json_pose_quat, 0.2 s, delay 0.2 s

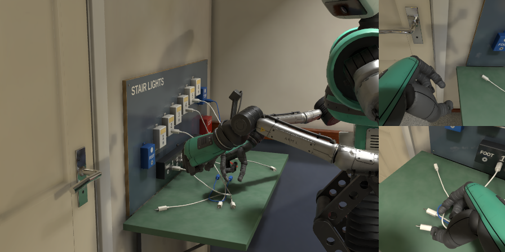R 385 -24 888, -17 54 -83, 98 20 -7, 14, tips 15 26 124, 15 68 125, 7 43 74, -10 40 66, -21 39 60. L 404 313 1031, 16 -57 -81, -96 -28 0, 14, tips 15 -26 124, 15 -67 126, 7 -43 74, -10 -40 66, -21 -39 60. Base. Camera 102 1349 1389, 29 -93 -23, -95 -30 1
{"right": {"position": [0.385, -0.024, 0.888], "rotation": [0.249, -0.612, -0.734, -0.157], "gripper": 0.014, "thumb": [0.015, 0.026, 0.124], "index": [0.015, 0.068, 0.125], "middle": [0.007, 0.043, 0.074], "ring": [-0.010, 0.040, 0.066], "little": [-0.021, 0.039, 0.060]}, "left": {"position": [0.404, 0.313, 1.031], "rotation": [0.188, 0.761, -0.569, 0.248], "gripper": 0.014, "thumb": [0.015, -0.026, 0.124], "index": [0.015, -0.067, 0.126], "middle": [0.007, -0.043, 0.074], "ring": [-0.010, -0.040, 0.066], "little": [-0.021, -0.039, 0.060]}, "base": [0.000, 0.000, 0.000]}

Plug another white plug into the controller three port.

{"right": {"position": [0.389, -0.025, 0.850], "rotation": [0.248, -0.534, -0.790, -0.172], "thumb": [0.015, 0.026, 0.125], "index": [0.015, 0.067, 0.125], "little": [-0.021, 0.039, 0.059]}, "left": {"middle": [0.006, -0.044, 0.074], "little": [-0.021, -0.039, 0.059]}}
